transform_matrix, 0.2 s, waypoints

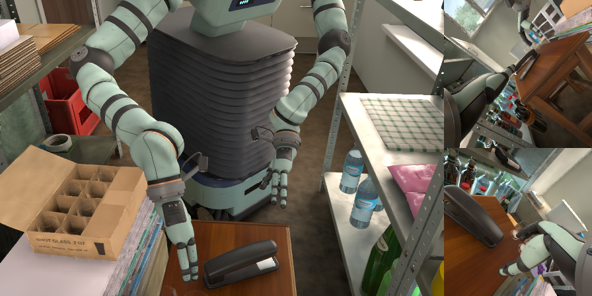R 551 -541 492, 2 5 -100, 91 -42 0, 67, tips 13 0 105, 18 79 106, 4 80 105. L 526 -270 462, 24 -27 -93, -61 71 -36, 23, tips 47 -87 63, 22 -118 85, 3 -128 86. Camera 919 -778 1012, -63 55 -55, 66 76 0
right matrix: 0.419 0.908 0.022 0.551 0.907 -0.419 0.046 -0.541 0.051 0.000 -0.999 0.492; gripper: 0.067; thumb: 0.013 0.000 0.105; index: 0.018 0.079 0.106; middle: 0.004 0.080 0.105
left matrix: -0.755 -0.608 0.244 0.526 -0.655 0.706 -0.269 -0.270 -0.009 -0.363 -0.932 0.462; gripper: 0.023; thumb: 0.047 -0.087 0.063; index: 0.022 -0.118 0.085; middle: 0.003 -0.128 0.086

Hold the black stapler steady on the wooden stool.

right matrix: 0.417 0.909 0.018 0.559 0.907 -0.418 0.047 -0.531 0.050 -0.004 -0.999 0.512; gripper: 0.070; thumb: 0.013 -0.002 0.105; index: 0.018 0.080 0.106; middle: 0.004 0.081 0.105
left gripper: 0.024; thumb: 0.046 -0.087 0.063; index: 0.023 -0.120 0.082
